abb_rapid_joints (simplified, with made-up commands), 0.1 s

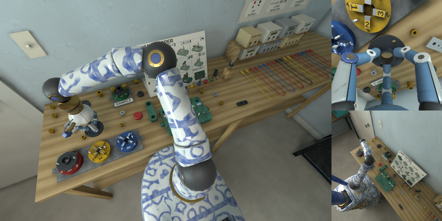R joints 3 47 70 97 -48 71 51, 415 320 108, 3 0 -100, 89 45 2, 29, tips 0 -23 146, 20 11 146, -19 12 147. Torso joints 522. Base. Head -22 55. Camera 7 124 676, 53 -21 -82, -37 -93 0
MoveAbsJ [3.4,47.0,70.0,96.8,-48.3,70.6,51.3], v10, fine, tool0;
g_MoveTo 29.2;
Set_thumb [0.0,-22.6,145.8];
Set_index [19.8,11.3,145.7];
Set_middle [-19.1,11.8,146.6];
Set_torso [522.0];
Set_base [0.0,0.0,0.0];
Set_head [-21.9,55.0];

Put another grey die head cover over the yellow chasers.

MoveAbsJ [1.5,40.3,69.0,104.5,-42.6,65.6,72.6], v400, fine, tool0;
g_MoveTo 14.7;
Set_thumb [0.0,-1.8,135.7];
Set_index [-4.4,-1.5,131.3];
Set_middle [6.5,-4.6,130.1];
Set_base [0.2,0.0,0.0];
